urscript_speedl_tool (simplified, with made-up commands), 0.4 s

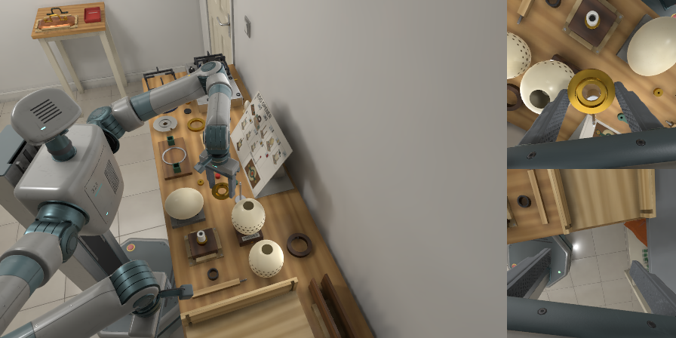R -206 842 216, 0 100 0, -2 0 -100, 128. L -95 917 687, 1 100 0, -87 0 50, 74. Base. Camera 1166, 2 76 65, 100 -2 0

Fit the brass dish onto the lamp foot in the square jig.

right: speedl(in_tool([0.000, 0.000, 0.000, 0.00, 0.00, 0.00]), a=5)
right: rq_move(0)
left: speedl(in_tool([0.202, 0.026, 0.093, -0.01, 0.01, 0.31]), a=5)
left: rq_move(123)
set_base([0.000, 0.000, 0.000])
